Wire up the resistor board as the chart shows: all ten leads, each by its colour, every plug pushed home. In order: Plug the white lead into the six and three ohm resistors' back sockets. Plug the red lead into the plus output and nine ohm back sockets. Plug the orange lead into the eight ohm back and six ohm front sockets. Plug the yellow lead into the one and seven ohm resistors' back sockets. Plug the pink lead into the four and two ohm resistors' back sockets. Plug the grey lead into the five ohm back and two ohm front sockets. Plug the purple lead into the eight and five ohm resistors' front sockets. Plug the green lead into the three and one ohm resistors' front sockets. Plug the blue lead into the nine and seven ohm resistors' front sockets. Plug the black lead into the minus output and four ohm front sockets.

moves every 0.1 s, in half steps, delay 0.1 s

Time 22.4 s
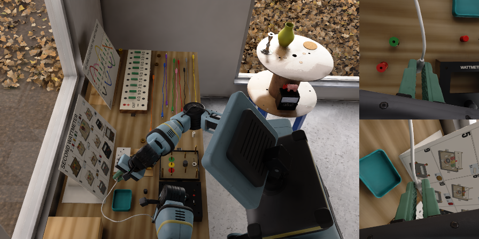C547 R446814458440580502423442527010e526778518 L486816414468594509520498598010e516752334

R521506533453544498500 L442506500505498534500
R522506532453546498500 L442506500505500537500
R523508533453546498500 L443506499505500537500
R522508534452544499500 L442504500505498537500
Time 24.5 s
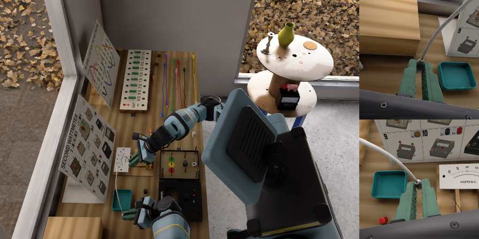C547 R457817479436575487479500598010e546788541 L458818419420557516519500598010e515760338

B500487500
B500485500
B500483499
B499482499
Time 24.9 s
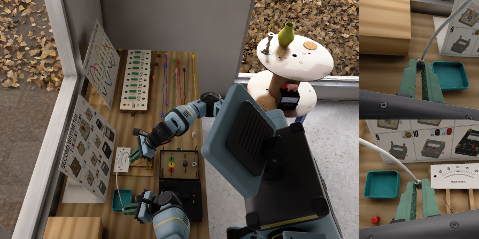C547 R457817485436576487479500598010e546788546 L458818425420557516519500598010e514760344

B499481500
B500480500
B500478499
B500477499
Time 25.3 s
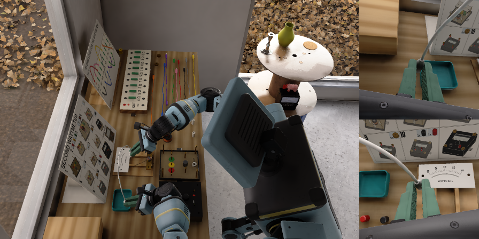C547 R458817494436575487480500598010e546788555 L458818434420557516519500598010e514760352

B500475499
B500474499
B500473499
B500472499
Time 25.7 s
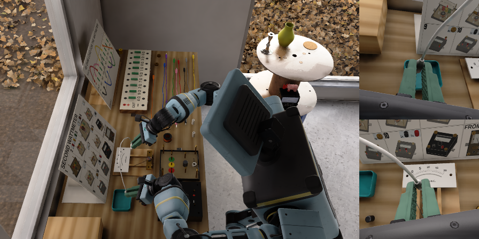C547 R458817505436575487480500598010e547788565 L458818445420557516520500598010e514760363

B500471499
B499470499
B499469499
B500468499
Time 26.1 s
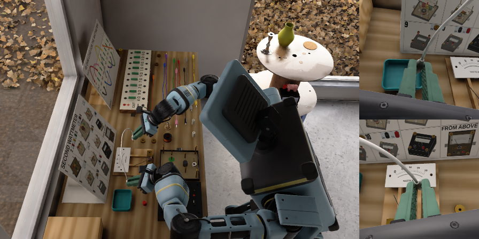C547 R458818519436576487480500598010e547788578 L458818459420558516520500598010e514760376

B500467499
B500466499
B500465499
B500464499
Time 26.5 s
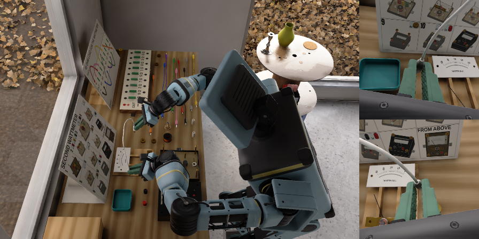C547 R459817533436576488480500598010e548788592 L458818473420557517520500598010e514760390

B499463499
B499463499
B500462499
B500462499
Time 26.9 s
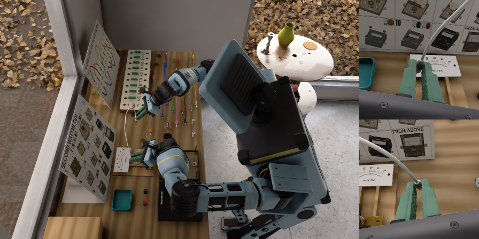C547 R459817550436575488481500598010e548788608 L459818490420557517521500598010e514760406

B500461499
B500460499
B499460499
B499460499
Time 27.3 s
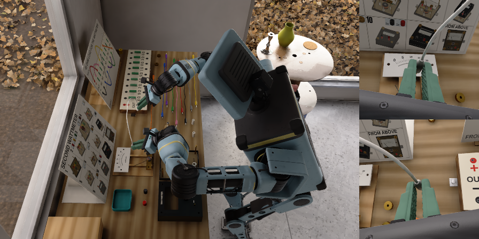C547 R459817567436575488481500598010e549788625 L459818507420557517521500598010e514760423

B500459498
B500458498
B500458499
B499459499
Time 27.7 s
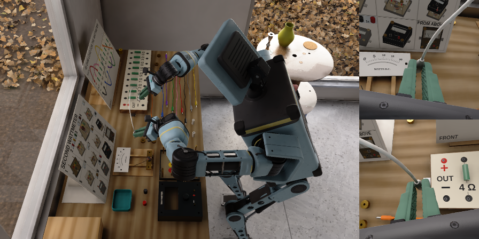C547 R460818586436576488482500598010e550788643 L459818526420558518521500598010e514760441

B499459499
B500458499
B500458499
B500458498
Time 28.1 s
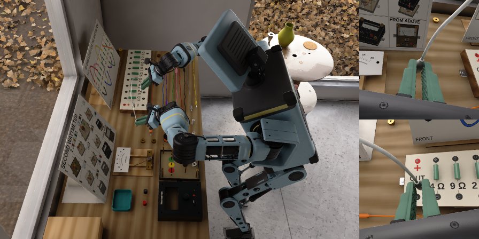C547 R461817604435575488482500598010e551788661 L460818544420557518522500598010e514760460

B499459498
B499459499
B500458499
B500458499
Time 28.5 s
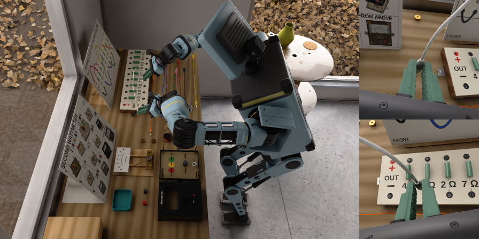C547 R462817623435575489482500598010e552788680 L460818562420557518522500598010e515760478

B500460499
B500460499
B499460498
B499460498
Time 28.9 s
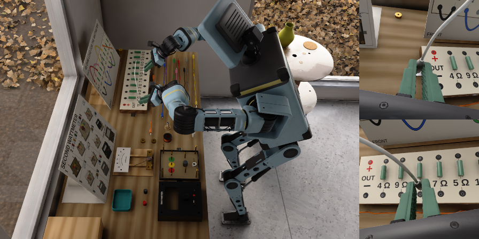C547 R462817641435575489483500598010e553788697 L461818581420557518522500597010e515760496

B500461499
B500462499
B500463499
B500463499
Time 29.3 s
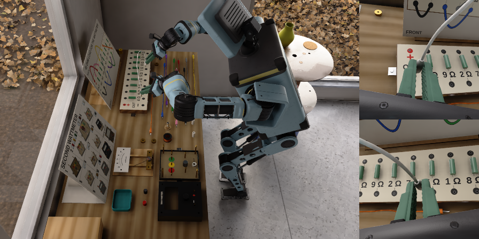C547 R463818658435576489483500599010e554788715 L461818598420558519523500597010e515760513

B499464499
B499465499
B500465499
B500466499
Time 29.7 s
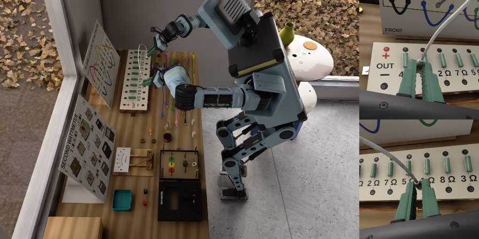C547 R464817674435575489483500599010e555788730 L462818614420557519523500597010e515760529

B500467499
B500469499
B500470499
B499471499
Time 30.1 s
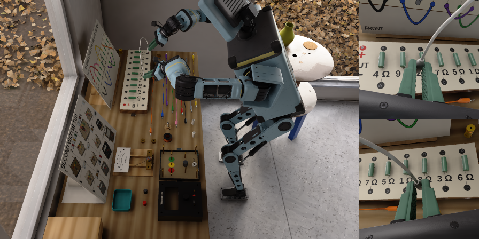C547 R465817688435575489484500599010e556788745 L463818629420557519523500597010e516760544

B499472499
B500472499
B500474499
B500475499
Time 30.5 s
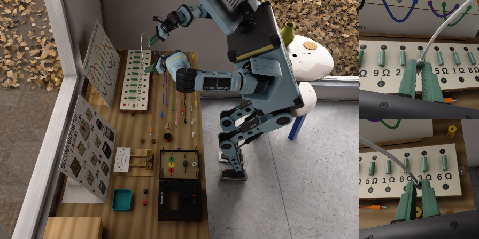C547 R466817701435575490484500599010e557788757 L463818641420557519524500597010e516760556

B500477500
B500478500
B500479499
B500480499
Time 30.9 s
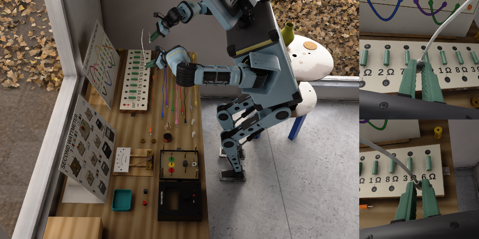C547 R466817711435575490484500599010e557788768 L464818651421557520524500597010e516760567

B500482499
B500483500
B499485500
B499486500
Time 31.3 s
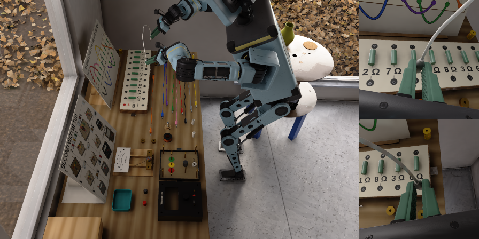C547 R467817719435575490484500599010e558788776 L464818659421557520524500597010e517760575

B500488499
B500489499
B500491500
B500492500
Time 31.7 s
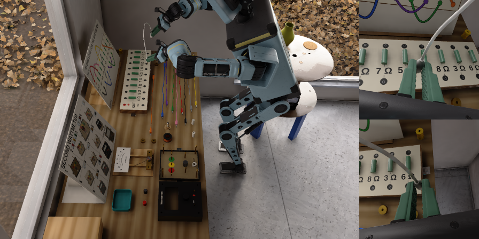C547 R467818725435576490484500599010e559788781 L464818665421558520524500597010e517760580

B500493500
B500495500
B500497500
hold
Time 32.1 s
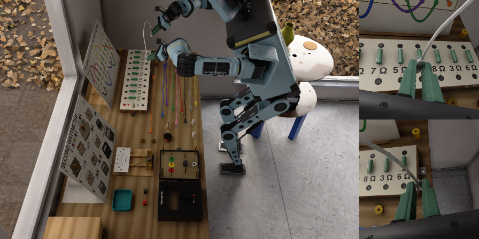C547 R467818727435575490484500599010e559788784 L464818667421557520524500597010e517760583

hold
hold
hold
R478492488 L483484500
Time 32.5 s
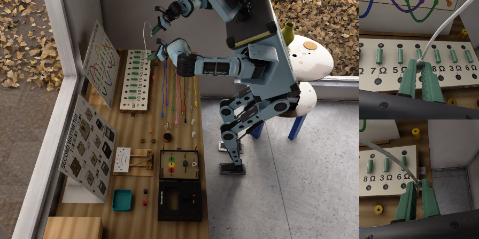C547 R467817727435575490484500599010e559788784 L465818667421557520524500597010e517760584

R454488475 L463472496500498500500
R426510460500498500500 L441484493500496500500
R408540453 L428506494500496500500e497510520
R401562451 L424522496501496501500e497518523
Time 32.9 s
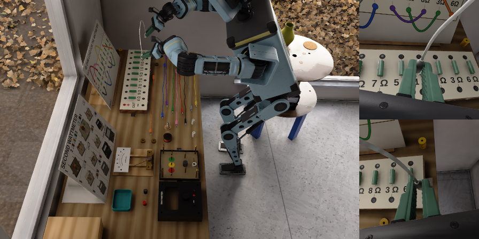C547 R456819721436576489483500599010e551789778 L455815667420558518522500597010e517759584

R406568457 L431526494501496501500e497522525
R427562470 L448524495
R452548485 L468518498500498500500
R476530495 L486510500
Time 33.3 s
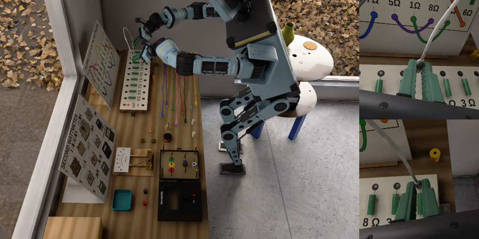C547 R438832713436576489483500599010e539794761 L442820666420557516520500598010e517763589

hold
R499502501500498500500
R500500500
hold
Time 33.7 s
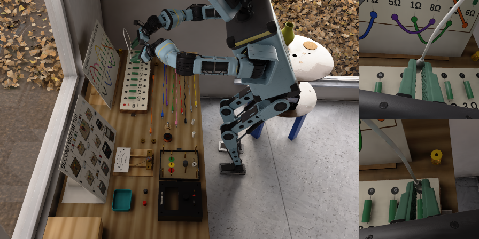C547 R436834713436576489482500598010e538795758 L441821666420557516519500598010e516765590

hold
hold
hold
hold
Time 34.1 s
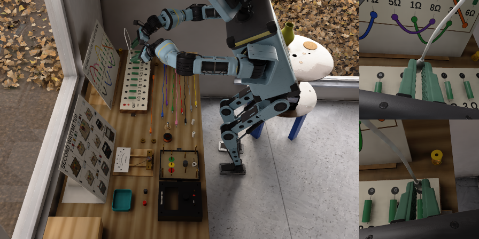C547 R436834713436576489482500598010e538795758 L441821666420557516519500598010e516764590

hold
hold
R501504499
R500510497
R500516497
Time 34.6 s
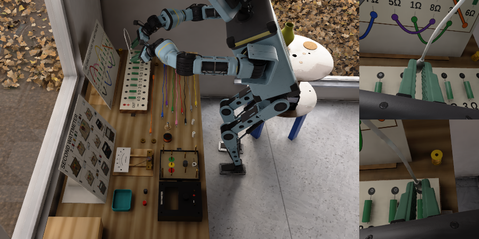C547 R436834713436576489482500598010e538795758 L441821666420557516519500598010e516764590

R499520499
R500522500
R500522500
R500528500 L500502500
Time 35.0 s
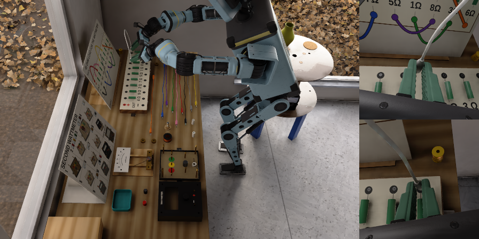C547 R436838712435575489482500598010e538796757 L441820666420557516519500598010e516764590

R500530500
R501534501
R501540501
R501536501
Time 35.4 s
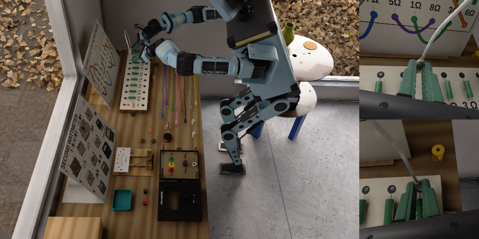C547 R436840712434574488482500598010e539798757 L441820666420557516520500598010e516765590

hold
R501526501
R501520501
R501510501
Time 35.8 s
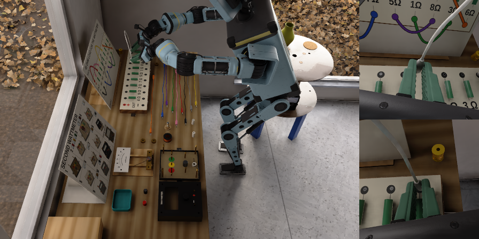C547 R436841712433574488482500598010e539798757 L441821666420557516519500598010e516765590

R501500501
R503498500
hold
hold
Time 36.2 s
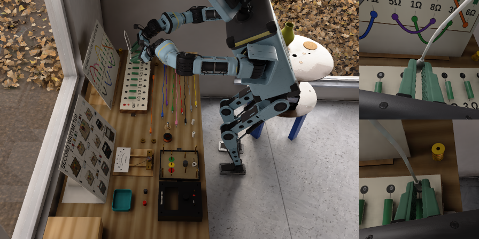C547 R436841712435575488482500598010e538798757 L441821666420557516519500598010e516765590

R500500500500500500500
hold
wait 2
R501500501500500500514
hold
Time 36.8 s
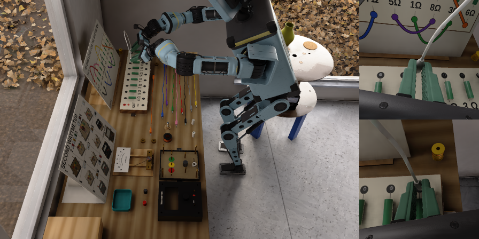C547 R436841712435575489482500598010e538798757 L441821666420557516519500598010e516765590

hold
hold
R507492502 L499498501
R528470509 L500490506500502500500
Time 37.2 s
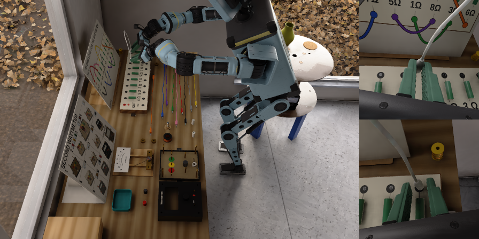C547 R436840713435575489482500598024e539798757 L441821666420557516519500598010e516765590

R551448521 L503482514500504500500
R569434537 L504482530500508500500
R580432551 L502492545500512500500
R584436564499498499500 L502504559500516500500
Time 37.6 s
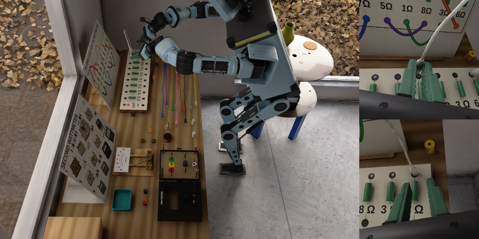C547 R448829718435575489483500598024e544795767 L441818670420557520524500597010e516763591

R583442572 L501514571500520500500
R582446577 L500520578501524501500e502516551
R580450581501498499500 L496532582501524501500e506522561
R579454585500496500500 L488546586501526499500
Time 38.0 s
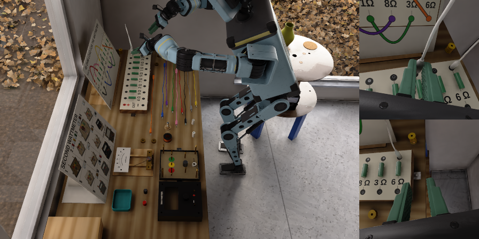C547 R466816734435575488482500598024e559789785 L441821686424557532538500592010e517766601

R569462578 L479554579501524499500
R547476552 L472554552500516500500
R524488525 L474544525
R505496509 L484522507500502500500
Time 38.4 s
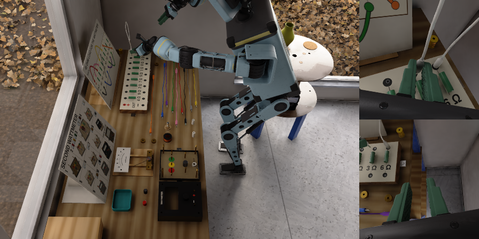C547 R478810747435575487480500598024e577780796 L437832700430558542551499586010e520775617

L494506500
hold
hold
R500500500
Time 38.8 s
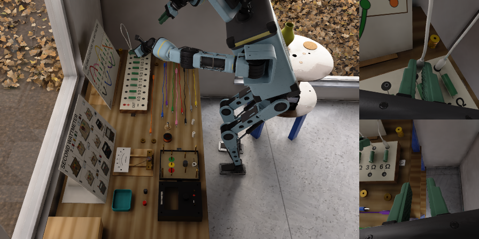C547 R478809748435575487480500598024e578780796 L436833700430557543552499586010e522778620

hold
hold
hold
hold
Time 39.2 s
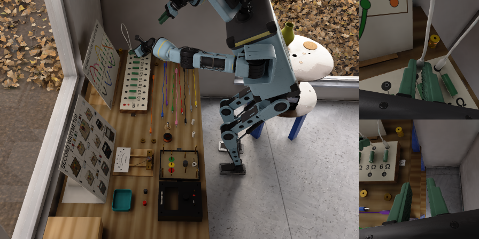C547 R478809748435575487480500598024e578780796 L436833700430557543551499586010e522778620

hold
hold
L499506501
L499514501
L500520503
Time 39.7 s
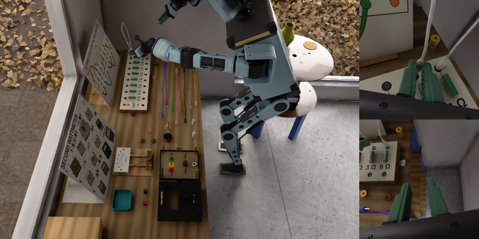C547 R478809748435575487480500598024e578780796 L436834700430557543551499586010e522779621

L501522501
L500522500
L500524500
L500524500
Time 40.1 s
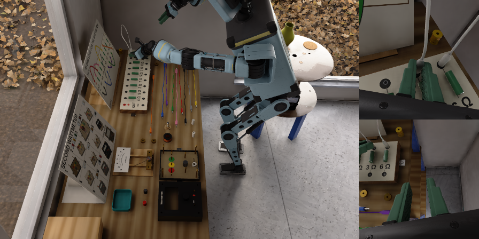C547 R479809748435575487480500598024e578780796 L436838700430557543551499586010e523782622

L500528500
L500532500
L500534500
hold
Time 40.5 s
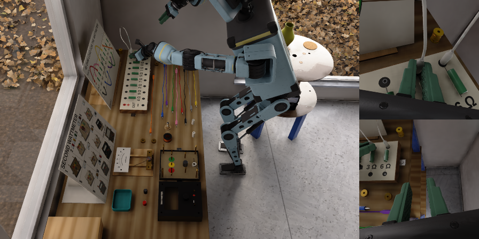C547 R479809747435575487480500598024e578780796 L436840700429556543552499586010e525784624

hold
L501528499
L501520499
L501510499
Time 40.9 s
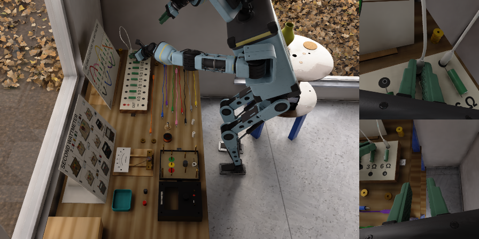C547 R479809747435575487480500598024e578780796 L436840700429555544552499586010e525785624

L501502499
L500500500
hold
hold
